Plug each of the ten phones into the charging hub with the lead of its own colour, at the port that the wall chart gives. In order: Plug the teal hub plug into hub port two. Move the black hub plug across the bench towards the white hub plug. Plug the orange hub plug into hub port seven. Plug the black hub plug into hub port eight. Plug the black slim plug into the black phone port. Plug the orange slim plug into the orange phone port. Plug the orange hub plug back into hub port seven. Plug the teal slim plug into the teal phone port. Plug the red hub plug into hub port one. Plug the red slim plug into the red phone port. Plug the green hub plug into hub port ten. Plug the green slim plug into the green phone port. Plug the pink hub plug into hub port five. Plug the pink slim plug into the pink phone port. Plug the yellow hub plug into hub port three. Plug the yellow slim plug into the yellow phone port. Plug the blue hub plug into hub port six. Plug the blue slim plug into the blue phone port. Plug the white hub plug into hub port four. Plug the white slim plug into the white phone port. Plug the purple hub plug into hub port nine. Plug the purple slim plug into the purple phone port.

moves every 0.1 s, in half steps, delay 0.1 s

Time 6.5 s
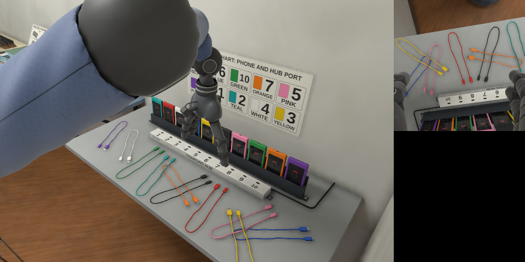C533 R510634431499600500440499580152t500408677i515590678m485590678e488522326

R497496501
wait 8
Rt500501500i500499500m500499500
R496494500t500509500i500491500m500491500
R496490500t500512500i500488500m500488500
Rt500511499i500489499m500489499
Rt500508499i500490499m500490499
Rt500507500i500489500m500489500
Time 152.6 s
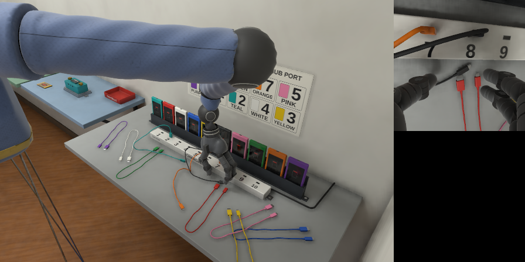C533 R525697468516598485574478436072t500452676i515547678m485547678e527551393

R489510496
R481504489
R472500485
R463498480
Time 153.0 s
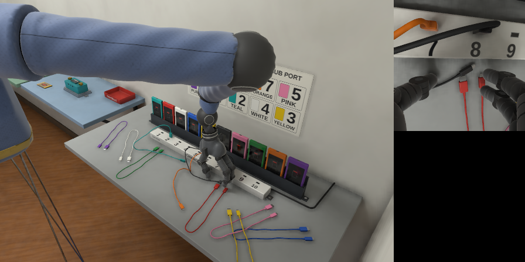C533 R523699467516598486574478436071t500453676i515547678m485547678e527553393

R454498475
R450498470t500499501
R451498468
R456500464t500498501e500498484
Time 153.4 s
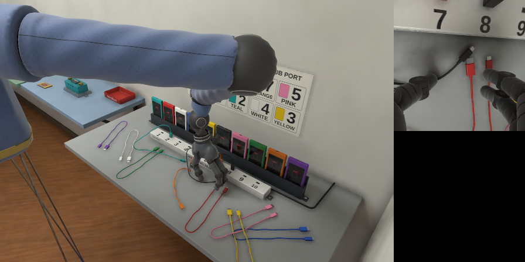C533 R515699462516598486574478436071t500453676i515547678m485547678e527553390

R460500460e499498481
R461500458e498506474
R463498459t500498500e498506474
R472484468e500496475
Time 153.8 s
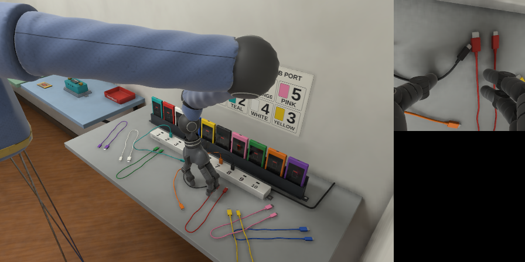C533 R507699455516598486574479436071t500453677i515547678m485547678e527553385

R483466481
R491456495t500500499
R496458500498500499500t500501500
R496472500t500501500
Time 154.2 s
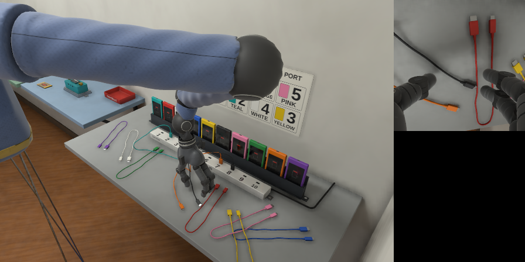C533 R503694450516598486574478436073t500451677i515547678m485547678e527550380

hold
hold
hold
hold
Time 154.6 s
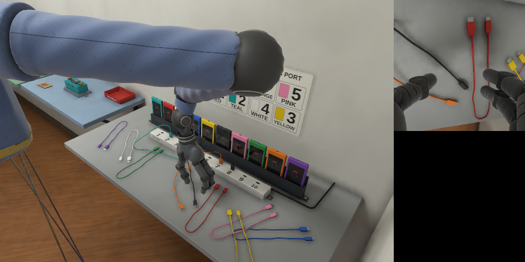C533 R503691450517598486574478436072t500452677i515547678m485547678e527549380

hold
R494488499502502501500t500505493i500494492m500495492
R493482496504510500500t500509488i500487482m500488482
R491482491511538501500t500511483i500488484m500489483
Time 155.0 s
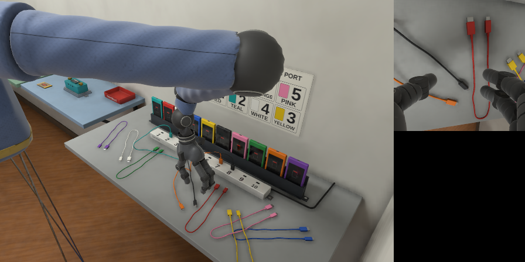C533 R503690450516598486574478436069t500453676i515545676m485545677e527548379

R489490487516566500500t500511488i500490490m500490490
R490494485518586501500i500490497m500490497e493508442
R491496488518594501500i500488499m500489499e492510445
R494496490515598502500t500503500i500495500m500494500e492510445
